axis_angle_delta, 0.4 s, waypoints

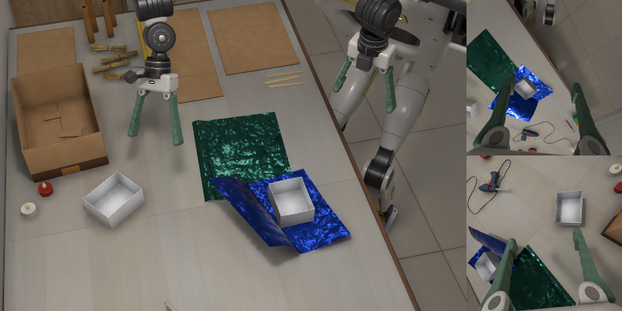R 708 -308 182, 52 24 -82, 12 -97 -21, 124. L 418 115 297, 0 0 -100, 0 100 0, 124. Camera 1562 523 1422, -55 -38 -75, -55 84 -3

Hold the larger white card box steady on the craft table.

right position: 3.5 -4.3 4.2; rotation: -0.59 -0.37 -0.72 19.8
left position: 0.0 0.0 0.0; rotation: -0.93 0.37 -0.05 0.1
